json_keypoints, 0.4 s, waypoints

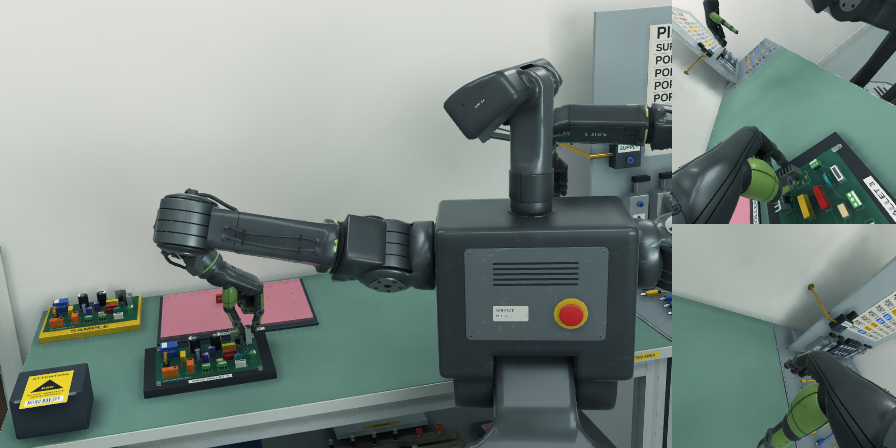R 459 -38 1053, 0 0 -100, 97 -26 0, 96, tips 15 -12 123, 21 106 124, 4 106 125, -13 107 122, -28 104 102. L 243 528 887, 0 -1 -100, -37 93 0, 0, tips 15 -36 125, 16 -58 126, 6 -44 68, -10 -41 61, -21 -40 55. Base. Camera -1204 83 1559, 94 17 -30, 15 -99 -7
{"right": {"points": [459.0, -38.1, 1173.4, 403.0, -23.4, 1053.4, 515.0, -53.3, 1053.4], "thumb": [15.0, -12.0, 123.1], "index": [21.1, 105.6, 124.2], "middle": [3.9, 106.3, 125.3], "ring": [-12.5, 106.7, 121.6], "little": [-28.2, 104.4, 102.2]}, "left": {"points": [243.1, 528.3, 1007.5, 239.0, 536.9, 887.4, 246.3, 518.3, 887.5], "thumb": [15.3, -35.9, 124.6], "index": [15.8, -57.7, 125.9], "middle": [6.2, -44.3, 68.3], "ring": [-9.6, -40.7, 60.8], "little": [-21.5, -40.0, 54.8]}, "base": [0.0, 0.0, 0.000]}

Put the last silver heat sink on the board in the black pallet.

{"right": {"points": [458.9, -38.1, 1173.5, 402.7, -23.4, 1053.5, 514.8, -53.3, 1053.5]}, "left": {"points": [243.3, 528.4, 993.0, 239.4, 537.0, 873.0, 246.7, 518.4, 873.1], "thumb": [16.3, -42.2, 122.8], "index": [16.8, -51.2, 124.0], "middle": [6.1, -44.1, 68.1], "ring": [-9.7, -40.8, 60.8], "little": [-21.2, -40.0, 54.6]}}
